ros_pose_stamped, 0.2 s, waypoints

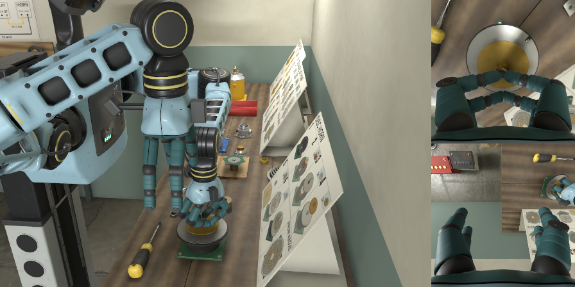R 359 -364 351, 0 0 -100, 0 100 0, 112, tips 19 -66 131, 19 66 131, -19 66 131, -19 -66 131. L 357 -89 68, -1 0 -100, 77 63 -1, 3, tips 19 9 107, 19 -11 107, -19 -5 106, -19 4 107. Base. Camera 495 -879 644, -12 90 -41, 99 12 -3
right_pose: {position: {x: 0.3595, y: -0.3643, z: 0.3514}, orientation: {x: 0.000, y: -1.000, z: -0.001, w: 0.001}}
right_gripper: {position: 0.1117}
right_thumb: {thumb_x: 0.0186, thumb_y: -0.0659, thumb_z: 0.1311}
right_index: {index_x: 0.0186, index_y: 0.0658, index_z: 0.1312}
right_middle: {middle_x: -0.0186, middle_y: 0.0658, middle_z: 0.1312}
right_ring: {ring_x: -0.0186, ring_y: -0.0658, ring_z: 0.1312}
left_pose: {position: {x: 0.3567, y: -0.0893, z: 0.0679}, orientation: {x: -0.428, y: -0.904, z: 0.003, w: 0.002}}
left_gripper: {position: 0.0033}
left_thumb: {thumb_x: 0.0185, thumb_y: 0.0086, thumb_z: 0.1070}
left_index: {index_x: 0.0186, index_y: -0.0109, index_z: 0.1071}
left_middle: {middle_x: -0.0186, middle_y: -0.0047, middle_z: 0.1065}
left_ring: {ring_x: -0.0186, ring_y: 0.0043, ring_z: 0.1069}
base: {forward: 0.0000, left: 0.0000, turn_left: 0.000}

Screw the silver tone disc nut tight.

right_pose: {position: {x: 0.3597, y: -0.3641, z: 0.3514}, orientation: {x: 0.000, y: -1.000, z: -0.001, w: 0.001}}
right_thumb: {thumb_x: 0.0186, thumb_y: -0.0658, thumb_z: 0.1312}
right_index: {index_x: 0.0186, index_y: 0.0657, index_z: 0.1312}
right_middle: {middle_x: -0.0186, middle_y: 0.0657, middle_z: 0.1312}
right_ring: {ring_x: -0.0186, ring_y: -0.0657, ring_z: 0.1312}
left_pose: {position: {x: 0.3508, y: -0.0921, z: 0.0673}, orientation: {x: -0.571, y: -0.821, z: 0.003, w: -0.002}}
left_gripper: {position: 0.0000}
left_thumb: {thumb_x: 0.0185, thumb_y: -0.0062, thumb_z: 0.0941}
left_index: {index_x: 0.0186, index_y: 0.0102, index_z: 0.0863}
left_middle: {middle_x: -0.0186, middle_y: 0.0143, middle_z: 0.0854}
left_ring: {ring_x: -0.0186, ring_y: -0.0157, ring_z: 0.0849}
base: {forward: 0.0001, left: 0.0000, turn_left: 0.000}
